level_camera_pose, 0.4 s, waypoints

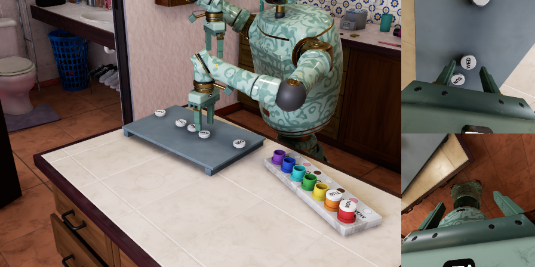R 48 477 1692, 0 100 0, -34 0 94, 110. L 7 619 1321, 0 100 0, -60 0 -80, 56. Base. Camera 701, 0 44 90, 100 1 0
R512619673500600500466500594110 L502655580500600500440500420056 B500500500

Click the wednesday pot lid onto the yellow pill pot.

L502663580500600500440500420056
